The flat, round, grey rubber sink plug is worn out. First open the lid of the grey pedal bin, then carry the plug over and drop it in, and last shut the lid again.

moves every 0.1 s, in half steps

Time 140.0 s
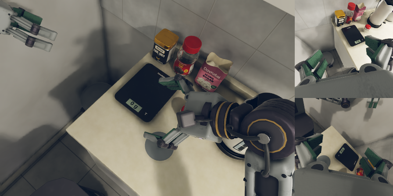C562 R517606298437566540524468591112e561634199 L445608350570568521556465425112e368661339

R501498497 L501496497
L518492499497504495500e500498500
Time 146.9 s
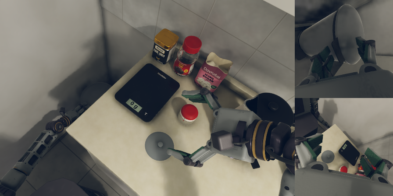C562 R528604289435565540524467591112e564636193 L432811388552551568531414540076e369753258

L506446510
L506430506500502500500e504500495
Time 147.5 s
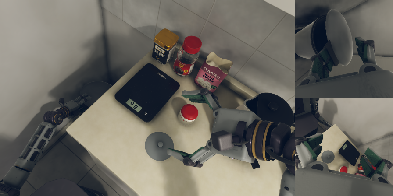C562 R528604288435565540524467591112e564636193 L436788393554550568531413539073e373753259

L531404540502504496500
L536408546502504496500
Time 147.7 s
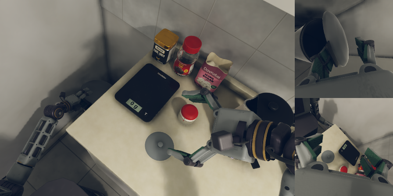C562 R528604289435565540524467591112e564636193 L439778397555549567531413538073e376753263

L541414550503504498500
L545420557503504498500
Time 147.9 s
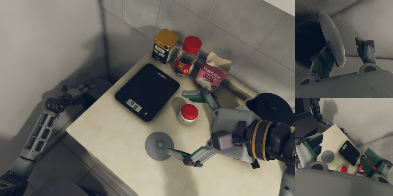C562 R528604289435565540524467591112e564636193 L442771401556548567530413538073e379752270

L547428560502504496500
L549434564501504495500
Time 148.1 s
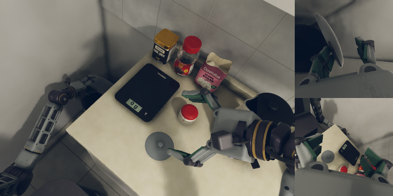C562 R528604289435565540524467591112e564636193 L448763408558547567530412536073e383750278

L550442565
L551450567502502496500
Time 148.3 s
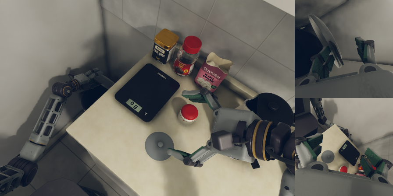C562 R528604289435565540524467591112e564636193 L455755417560546566529411536073e388747286

L550458565502502496500
L545470557502502496500
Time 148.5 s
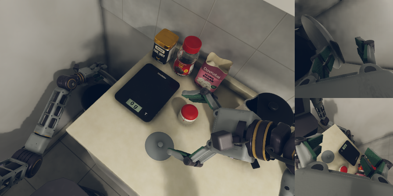C562 R528604289435565540524467591112e564636193 L461751425561545565528411535073e392743294

L537478548
L530484538
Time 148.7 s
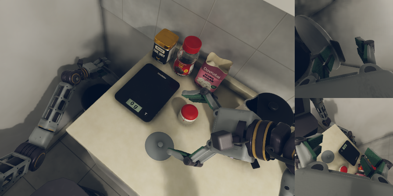C562 R528604289435565540524467591112e564636193 L464749429562544565528410535073e395739300

L523488528501502497500
L513494513
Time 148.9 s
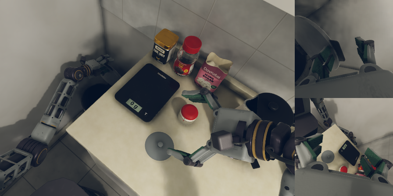C562 R528604289435565540524467591112e564636193 L468748434563544565527410534073e398736303

L502496503
hold
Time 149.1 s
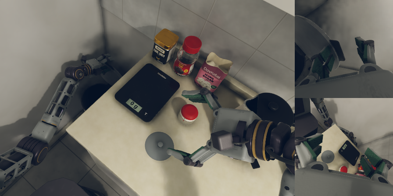C562 R528604289435565540524467591112e564636193 L469748435563543565527410534073e398736304

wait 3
L499496498
L498494497
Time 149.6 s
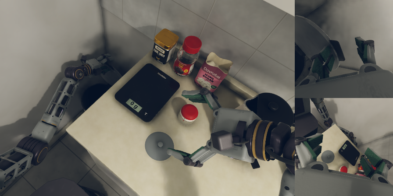C562 R528604289435565540524467591112e564636193 L469748435563543565527410534073e398736304

hold
hold
hold
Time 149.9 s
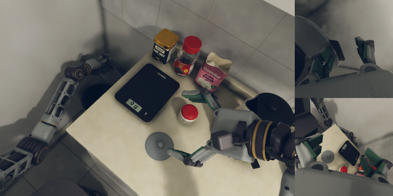C562 R528604289435565540524467591112e564636193 L468747435563543565527410534073e398736304

L488486484
L478474467501500502500
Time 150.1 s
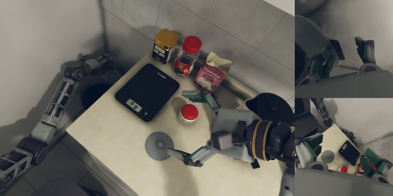C562 R528604289435565540524467591112e564636193 L468747433563543565527410534073e397737303

L474456453501504506500
L476438444503510510500
